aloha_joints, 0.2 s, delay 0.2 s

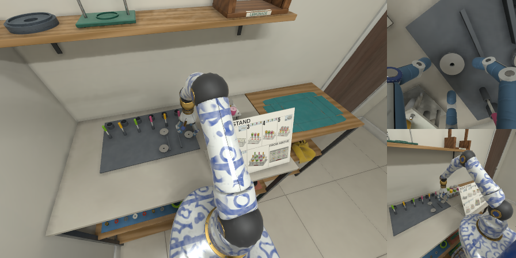R joints -4 45 -2 89 2 46 -31, 580 25 65, 0 0 -100, 85 53 0, 75, tips 0 -45 147, 39 23 147, -39 23 147. Torso joints 594. Base. Head -14 50. Camera 14 133 764, 62 -15 -77, -23 -97 0
[-0.069, 0.787, -0.032, 1.555, 0.032, 0.805, -0.536, 0.53, 0.000, -0.045, 0.147, 0.039, 0.023, 0.147, -0.039, 0.023, 0.147, 0.594, 0.000, 0.000, 0.000, -0.237, 0.878]

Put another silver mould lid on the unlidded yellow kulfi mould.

[-0.072, 0.822, -0.033, 1.549, 0.034, 0.776, -0.526, 0.46, 0.000, -0.040, 0.147, 0.035, 0.020, 0.147, -0.034, 0.020, 0.147, 0.594, 0.000, 0.000, 0.000, -0.237, 0.877]
